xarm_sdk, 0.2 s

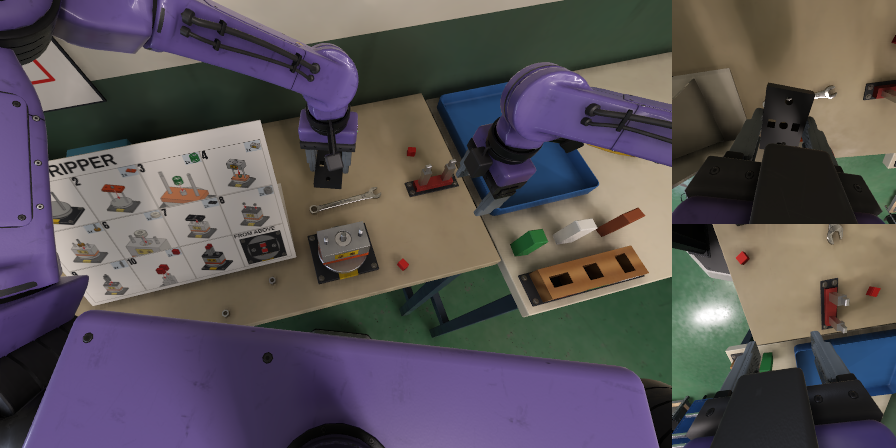R 426 -209 173, 0 0 -100, 94 34 0, 70. L 479 57 139, 1 0 -100, 3 -100 0, 54. Base. Head 6 66. Camera 109 7 680, 41 4 -91, 10 -99 0
right.set_servo_cartesian([426.4, -208.6, 172.7, 179.9, 0.0, 110.1])
right.set_gripper_position(636)
left.set_servo_cartesian([478.8, 57.0, 138.5, -179.9, -0.3, 1.6])
left.set_gripper_position(486)
base.move(0.0, 0.0, 0.0)
head.move(5.9, 65.9)

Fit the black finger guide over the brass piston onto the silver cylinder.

right.set_servo_cartesian([426.6, -208.7, 171.5, 179.9, 0.0, 110.1])
left.set_servo_cartesian([412.8, 37.1, 152.4, -180.0, 0.2, -28.4])
left.set_gripper_position(395)
base.move(-0.1, 0.0, 0.0)
